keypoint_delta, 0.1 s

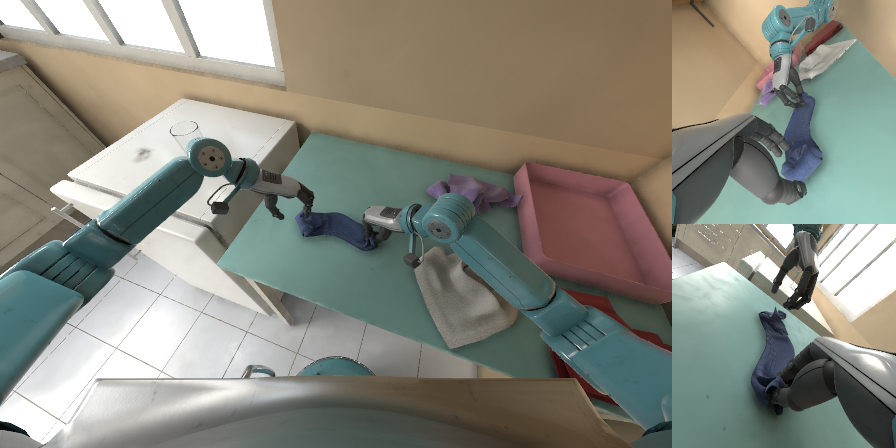R 92 496 309, -9 99 8, -73 -12 67, 0, tips 15 36 125, 22 50 125, 4 50 126. L -108 446 348, 11 99 2, -97 11 -23, 49, tips 15 -15 124, 21 -79 125, 4 -79 125. Base. Head 0 55. Camera 1334, 0 82 57, 100 0 0

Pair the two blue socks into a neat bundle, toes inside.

R500504500502500499502500499t502525491i497485493m500492496 L475518491502500501502499501t500500500 B500500500
